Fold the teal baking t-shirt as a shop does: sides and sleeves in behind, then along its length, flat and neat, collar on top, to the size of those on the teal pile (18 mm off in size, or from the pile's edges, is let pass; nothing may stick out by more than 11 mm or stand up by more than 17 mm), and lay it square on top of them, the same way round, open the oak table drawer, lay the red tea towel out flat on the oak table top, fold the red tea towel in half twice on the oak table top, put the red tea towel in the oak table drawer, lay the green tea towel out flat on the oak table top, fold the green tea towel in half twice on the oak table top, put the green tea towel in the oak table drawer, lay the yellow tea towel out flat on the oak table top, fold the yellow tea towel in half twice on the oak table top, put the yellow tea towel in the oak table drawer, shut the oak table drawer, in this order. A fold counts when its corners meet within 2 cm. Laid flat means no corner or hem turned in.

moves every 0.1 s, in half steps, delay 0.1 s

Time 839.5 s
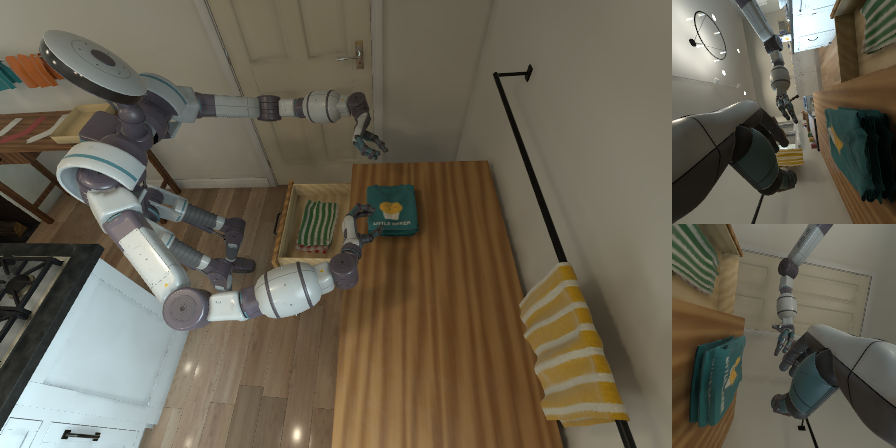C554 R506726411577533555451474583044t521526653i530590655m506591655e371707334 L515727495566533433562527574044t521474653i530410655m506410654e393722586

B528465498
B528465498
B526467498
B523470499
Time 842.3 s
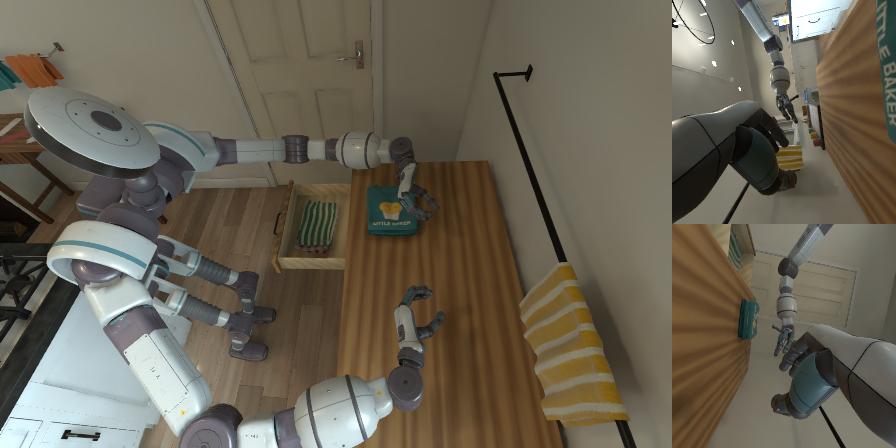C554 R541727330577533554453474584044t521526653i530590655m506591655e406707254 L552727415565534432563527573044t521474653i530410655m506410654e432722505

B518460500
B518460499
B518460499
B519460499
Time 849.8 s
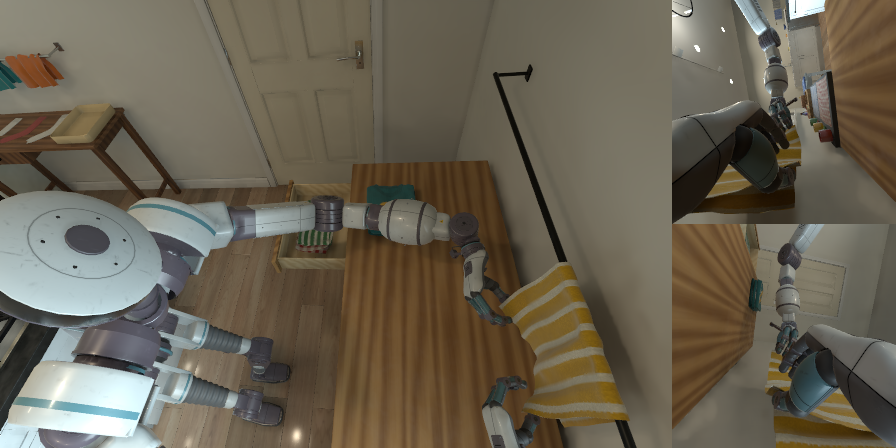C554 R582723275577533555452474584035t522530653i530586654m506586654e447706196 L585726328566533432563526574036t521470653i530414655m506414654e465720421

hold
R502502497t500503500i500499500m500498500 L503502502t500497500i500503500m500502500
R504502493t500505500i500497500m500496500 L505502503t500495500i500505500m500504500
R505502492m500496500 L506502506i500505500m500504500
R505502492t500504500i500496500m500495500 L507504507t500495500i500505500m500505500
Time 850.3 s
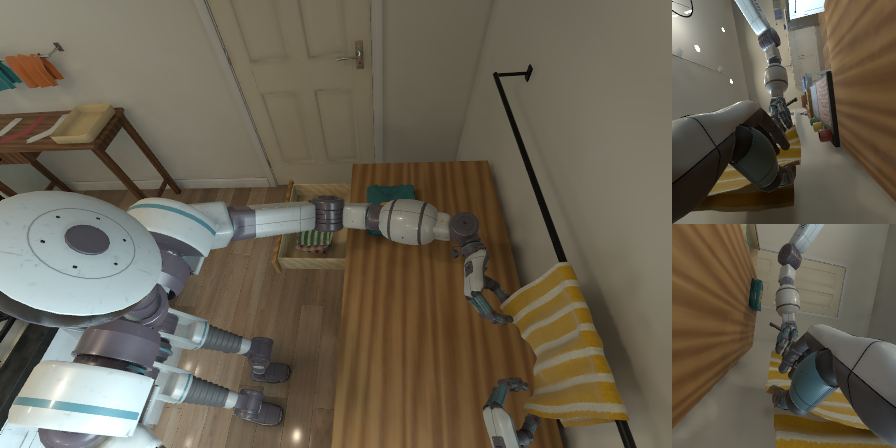C554 R582723274577533555452474583028t522534653i530584654m506583654e448706196 L585727329566533432563526573028t522466653i530418655m506417654e465720420

R504504493t500504500i500493500m500496500 L507504507i500505500m500504500
R504502493t500504500i500497500m500496500 L506502506t500496500i500505500m500505500
R505502492t500504500i500497500m500496500 L505502508t500496500i500505500m500505500
R505502492t499504500i500497500m500496500 L505502508t500496500i500505500m500505500
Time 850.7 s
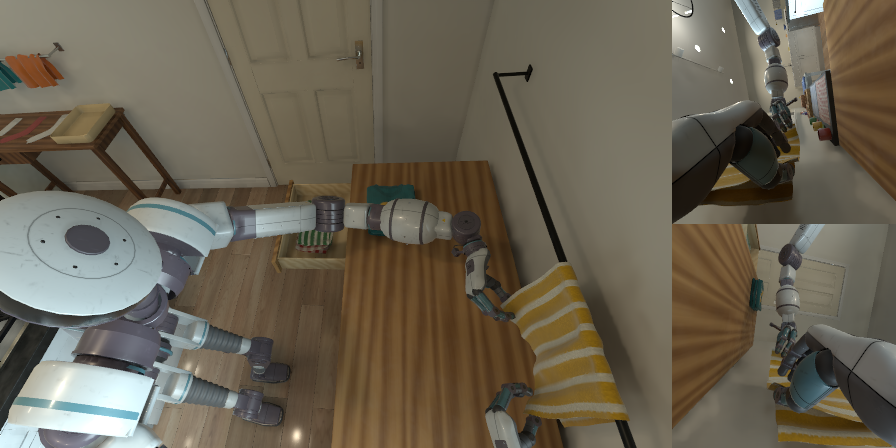C554 R583724273577533555451474583020t522538653i530579654m506578654e448706197 L587727330566533432563526573019t522462653i530424655m506422654e465720420

R504502493t499504500m500496500 L506502506t500496500i500505500m500505500
Rt500504500i500496500m500495500 L505502503t500496500i500505500m500505500
R501500498t500504500i500496500m500495500 L502502501t500496500i500506500m500505500
Rt500504500m500495500 Lt499496500i500506500m500505500
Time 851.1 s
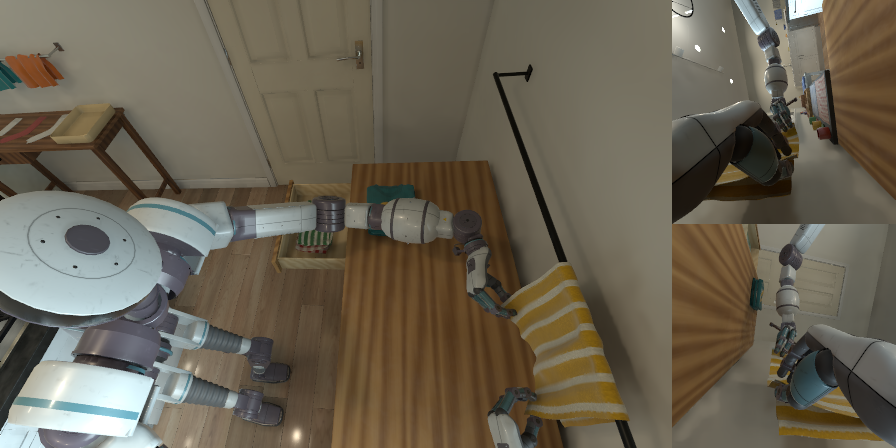C554 R584724272577533555452474583009t521543653i530574654m506572654e449706197 L588728331566533432563526573007t522457653i530430655m506429654e466719419

Rt500504500i500496500m500495500 Lt499496500i500506500m500505500
Rt500504500i500496500m500495500 Lt500496500i500506499m500505500
Rt500504500i500496500m500495500 Lt500495500i500506499m500505500
Rt500504500i500496500m500495500 Lt500494500m500505500
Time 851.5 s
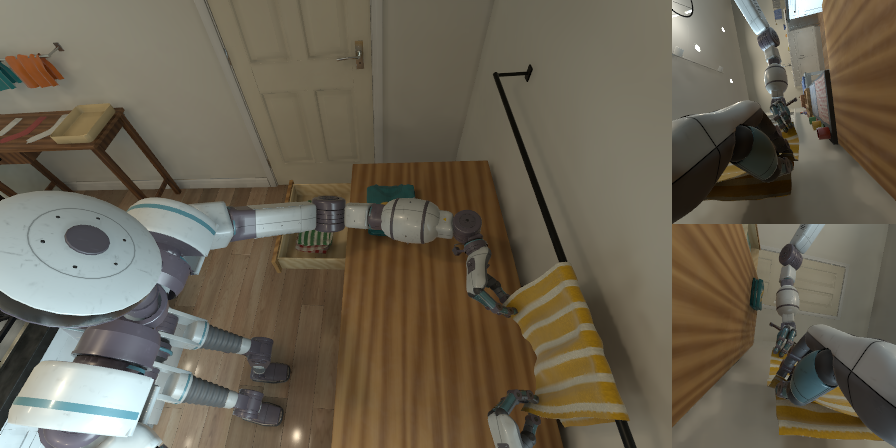C554 R584724272577533555452474583000t522548653i530570654m506566654e449706197 L588728331566533432563526574000t521454654i530435655m506435655e466719419

Rt500505500i500496500m500495500 Lt500497499i499503499m500501499
Rt500506500i500495500 Lt501488497i499510497m500504498
Rt500503499i500494500m500496499 Lt502480494i499514495m501507497
Ri500493499 Lt503475492i499516494m501509497
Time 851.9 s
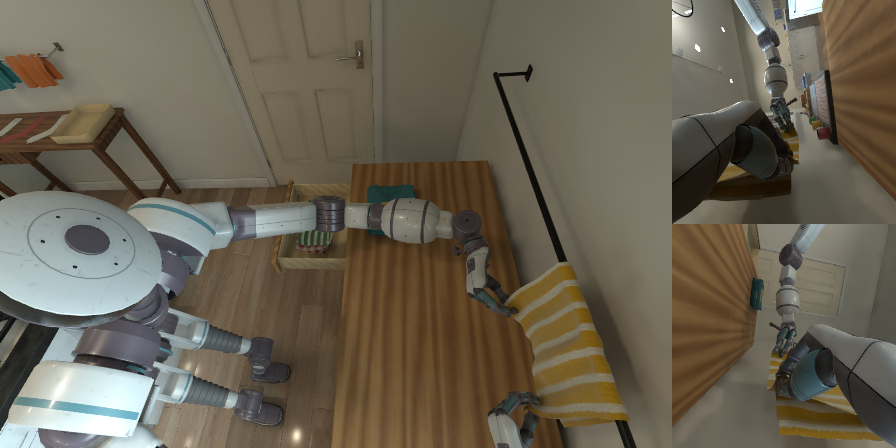C554 R584724272577533555452474583000t521548655i530568656m506564656e449706197 L588728331566533432563526574000t520454654i530436655m505436655e466719419

Rt501507498i500496498
Rt501515496i499493497m501496498
Rt502522493i499489495m501494496 Lt504477492
Rt503525491i499485494m501492495
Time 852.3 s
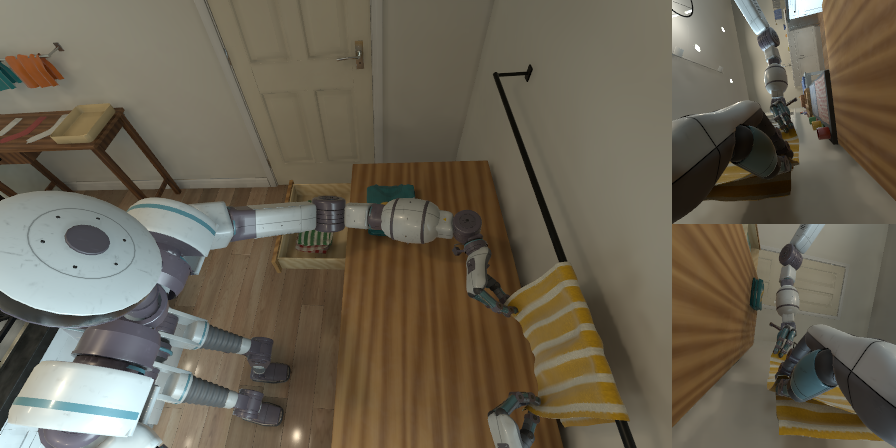C554 R584724272577533555452474583000t521549654i530567655m506563656e449706197 L588728331566533432563526574000t519453654i530437655m506438655e466719419

hold
Rm500491496
hold
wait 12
R493500500500500504500 L494498501501500506500
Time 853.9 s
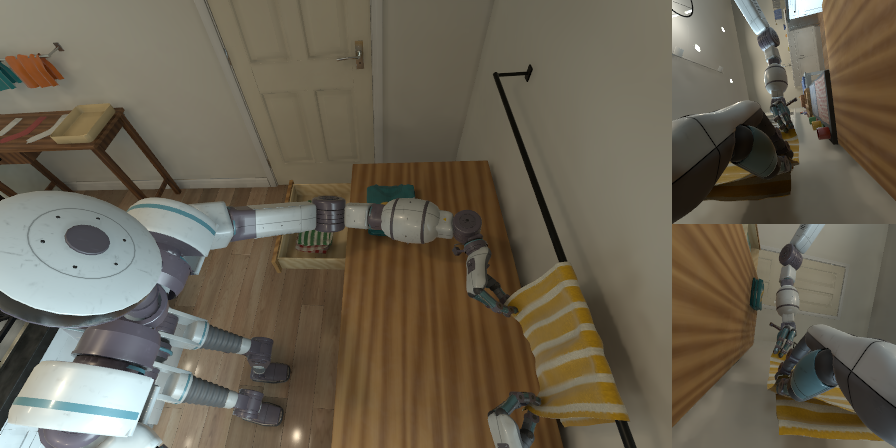C554 R584724272577533555452474583000t520550654i531566655m505563655e449706197 L588728331566533432563526574000t519453654i530437655m506438655e466719419

R484498499500500512500 L486494503500500512500
R475490498501500520500 L476488504501500517500
R469486499502500523500 L469484504502500523500
R466482502503500525500 L468478506503500525500
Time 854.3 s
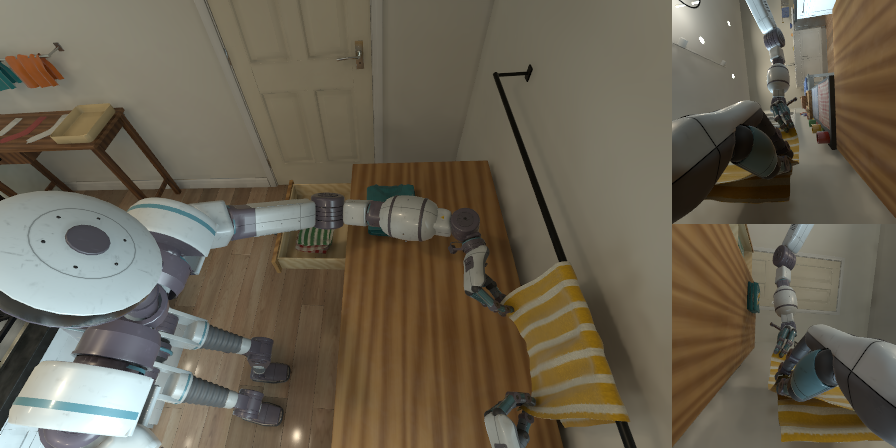C554 R579723272572542555456467583000t520550654i531566655m505563655e446703193 L583726332561542433559533574000t519453654i530437655m506438655e464717424

R464480501503498525500 L468478506503502525500
R466476502503498525500 L466474504501502524500
R465476499503500525500 L466472504500500526500
R462472500503498525500 L463470505500502526500
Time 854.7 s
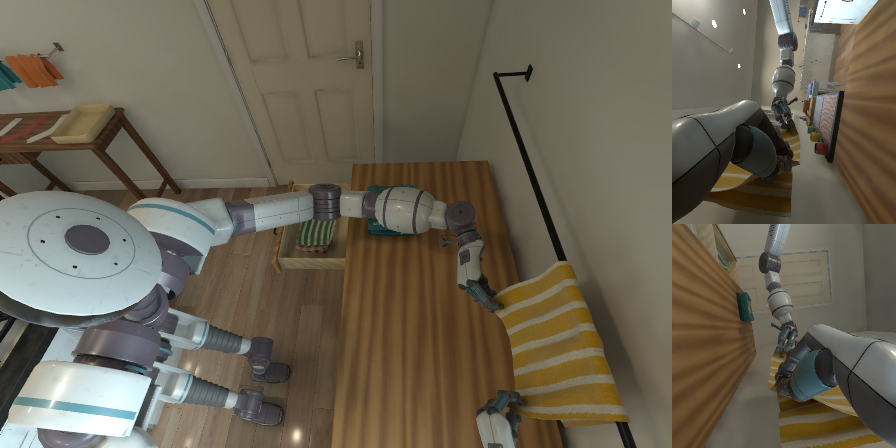C554 R572719272564553556462459583000t520550654i531566655m505563655e444699189 L576722333553553434553541575000t519453654i530437655m506438655e463714429

R460466500504498524500e488466474 L461464506499502523500
R458460502505498522500 L458458506500502522500
R458452499506498520500 L458452506499504521500
R455448500503496521500 L455446507499504521500
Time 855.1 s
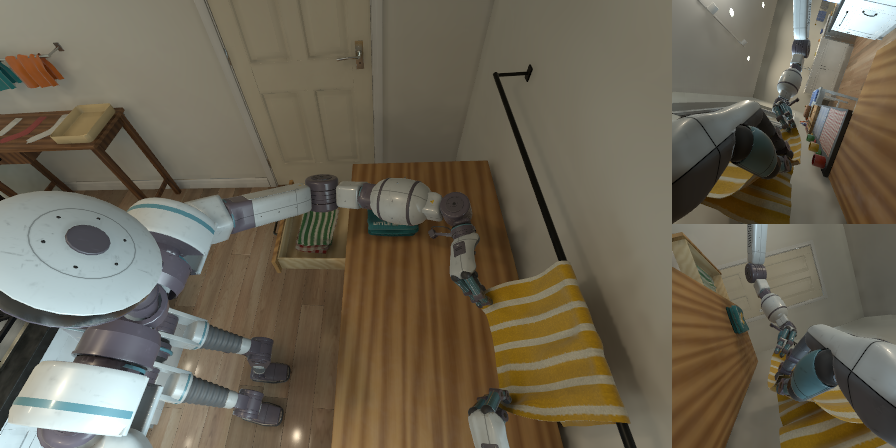C554 R563712272554561558469450581000t520550654i531566655m505563655e441692182 L567714334543561434545549575000t519452654i530437655m506438655e462710435

R454442501503496521500 L455442504498502522500
R454436501505498522500 L453436506499502523500
R454434501505498522500 L452434505499504523500
R454432501505498522500 L453434506498502522500
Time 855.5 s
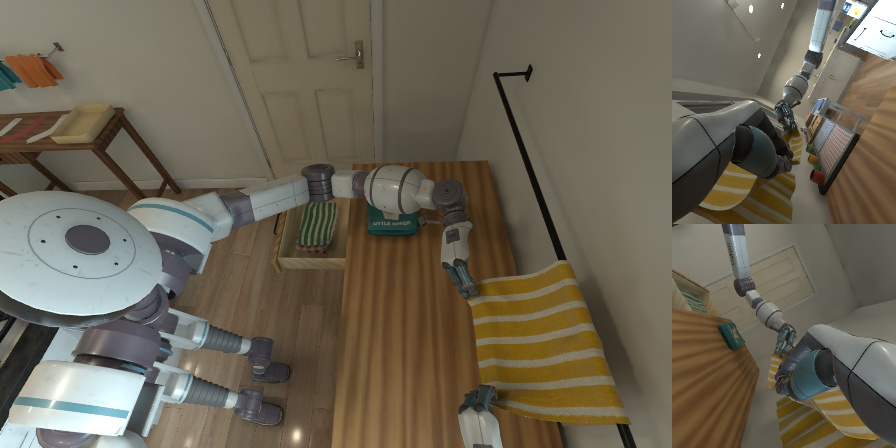C554 R552699272543567560477444579000t520550654i531566655m505563655e437685177 L557701336531567433537556574000t519452654i530437655m506438655e460704442

R456432502505498522500 L455432504499502521500
R457430501506498520500 L456432505499502521500
R458432502506498520500t503523492 L457432503498504522500
R460436500504498519500 L459438505497502519500
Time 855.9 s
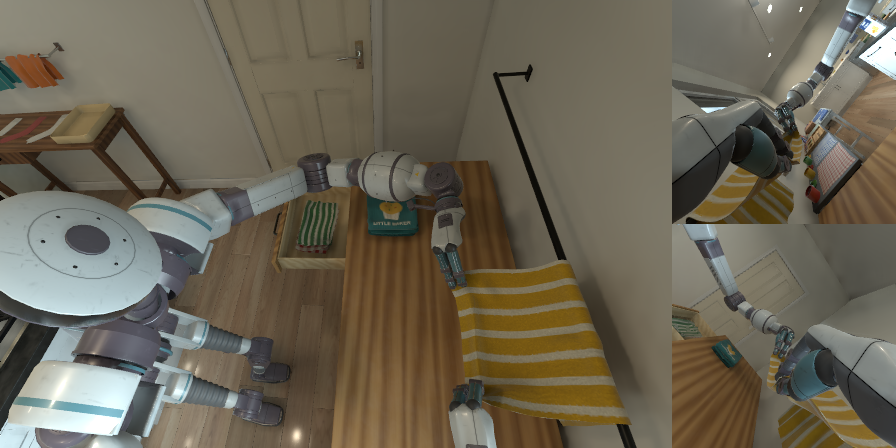C554 R541683273530571564486437577000t520550654i531566655m505563655e433675171 L545685337518571432527563573000t519452654i530437655m506438655e458695448

R461438501505498515500 L460438503497502515500
R460440503505500510500e480470483 L459440505497500512500
R461438501506502509500 L459438505496500509500
R460438500505502508500 L459438505496498507500
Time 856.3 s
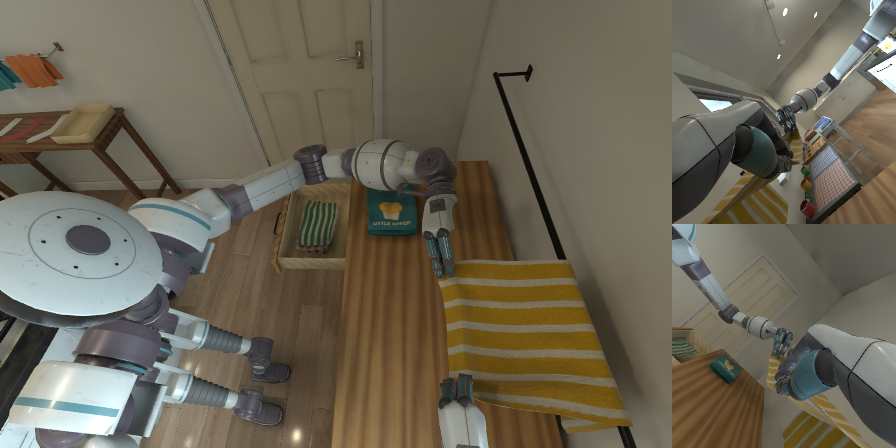C554 R533671273524571566492434575000t520550654i531566655m505563655e430670169 L537673337512572431521566572000t519452654i530438655m506438655e456691451

R460438500506500506500 L462438504496498507500
R461436501506500506500 L462438504495500508500
R464438501505502508500 L462438504495500508500
R464438501505502508500 L463438502496498507500
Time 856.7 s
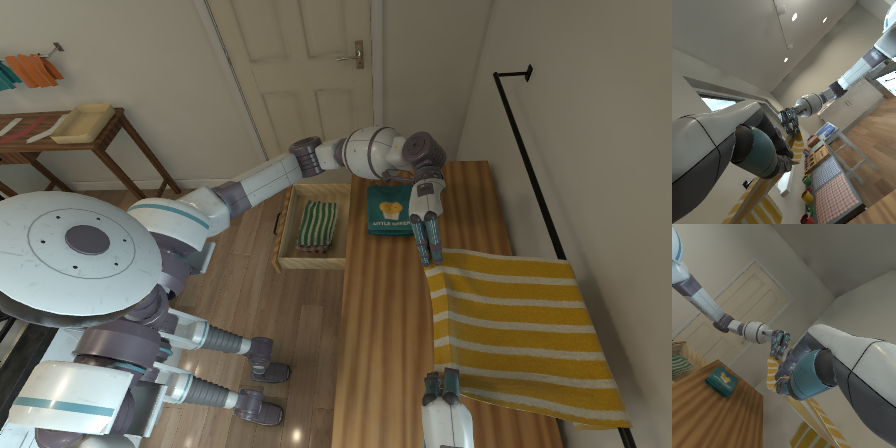C554 R523655274521570568497431572000t520550654i531566655m505563655e423664164 L528658338508570429516569570000t519452654i530438655m506438655e453685457

R464438501506502506500 L463436502496498507500
R464436501506502506500 L463434505497498508500
R466434502506502506500 L463436505496498509500
R466434502506500506500 L463436502495500508500
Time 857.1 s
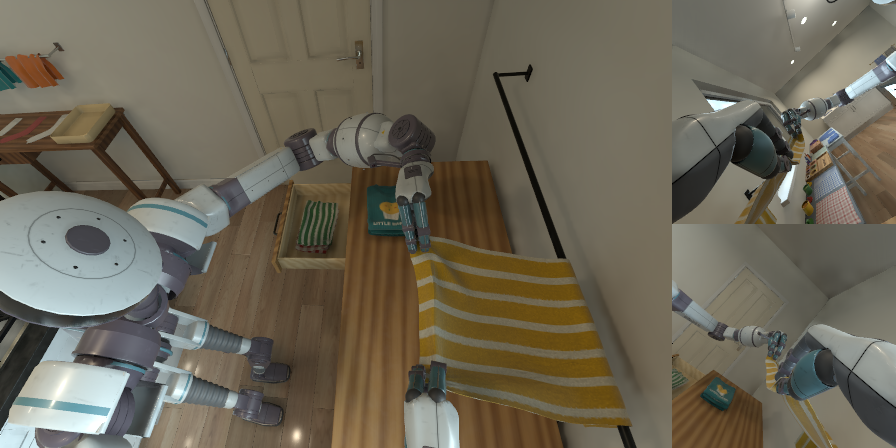C554 R515641274519568570501428569000t520550654i531566655m505563655e419659162 L520644339506569428511572569000t519452654i530438655m506438655e451679460

R466436502505500508500 L467438503496500507500
R468436501505502508500e479470491 L467434503496498507500
R468434501506502506500 L466434502496498507500e496476507
R466432502506502506500e484474495 L465432503496498507500e502494501
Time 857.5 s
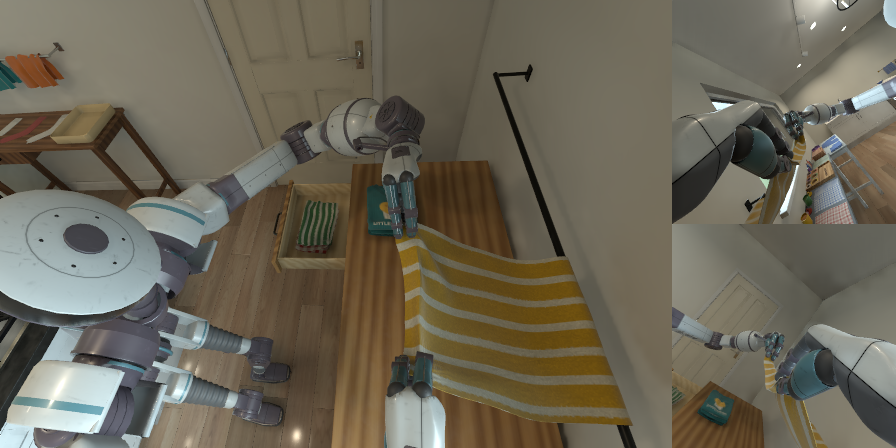C554 R509629274517567572505426567000t520550654i531566655m505563655e416655161 L514631339504567426507574567000t519452654i530438655m506438655e449675461

R470440502505502508500 L468442501496500509500e501482503
R474434500506502506500 L473436502496500507500e496466507
R477452499506502506500 L477450502497498505500
R483462501 L483462501497498505500
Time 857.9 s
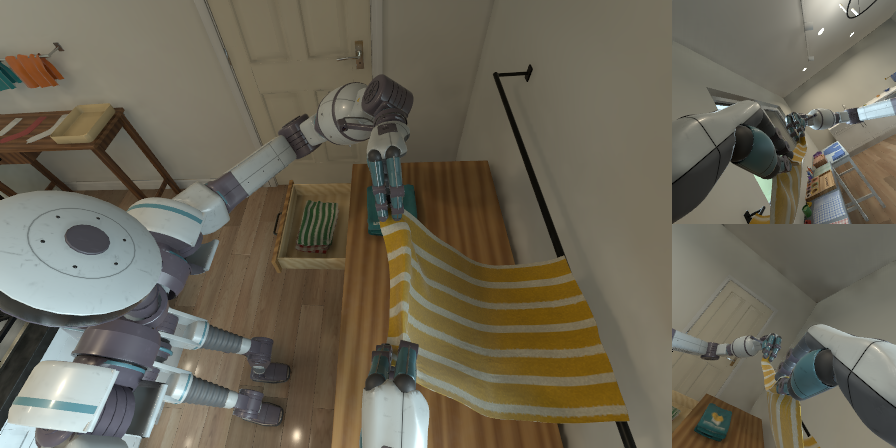C554 R502615275514565575510424564000t520550654i531566655m505563655e414650160 L507618339501565424502576565000t519452654i530438655m506438655e449669462

R490472501502500501500 L487470501
R497488501 L494488501
R500496500
hold
